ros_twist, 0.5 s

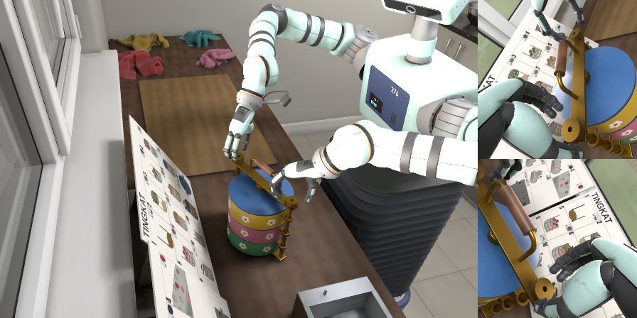R 551 69 229, 0 0 -100, 75 66 0, 35, tips 12 16 105, 18 63 106, 3 62 105. L 476 245 228, 0 0 -100, -85 52 0, 48, tips 12 -9 105, 18 -70 106, 4 -70 105. Base. Camera 777 778 796, -24 -75 -62, -96 26 5

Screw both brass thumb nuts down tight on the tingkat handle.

right_twist: {linear: {x: -0.033, y: -0.077, z: 0.126}, angular: {x: 0.00, y: 0.00, z: 0.00}}
right_gripper: {position: 0.049}
right_thumb: {thumb_x: 0.000, thumb_y: -0.002, thumb_z: 0.000}
right_index: {index_x: 0.000, index_y: 0.003, index_z: 0.000}
right_middle: {middle_x: 0.000, middle_y: 0.003, middle_z: 0.000}
left_twist: {linear: {x: -0.035, y: 0.077, z: 0.128}, angular: {x: 0.00, y: 0.00, z: 0.00}}
left_gripper: {position: 0.048}
left_thumb: {thumb_x: 0.000, thumb_y: 0.000, thumb_z: 0.000}
left_index: {index_x: 0.000, index_y: 0.000, index_z: 0.000}
left_middle: {middle_x: 0.000, middle_y: 0.000, middle_z: 0.000}
cmd_vel: {linear: {x: 0.000, y: 0.000}, angular: {z: 0.000}}
